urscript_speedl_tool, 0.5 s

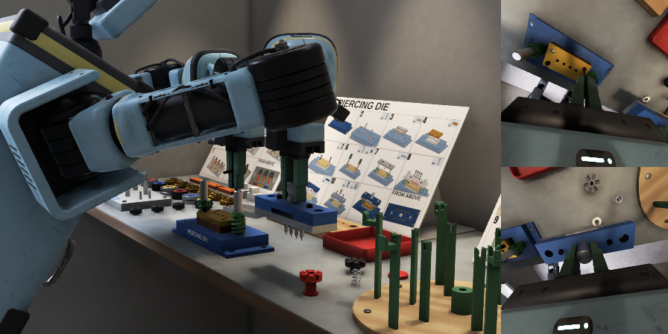R 73 241 1268, 1 100 0, 51 0 -86, 24. L -28 258 1475, 0 100 0, 73 0 -68, 4. Base. Camera 384, 0 15 99, 100 0 0

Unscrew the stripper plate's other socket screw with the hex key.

speedl(in_tool([0.000, 0.000, 0.000, 0.00, 0.00, 0.00]), a=5) # right
rq_move(254) # right
speedl(in_tool([0.000, 0.000, -0.001, 0.01, 0.00, -2.14]), a=5) # left
rq_move(255) # left
set_base([0.000, 0.000, 0.000])
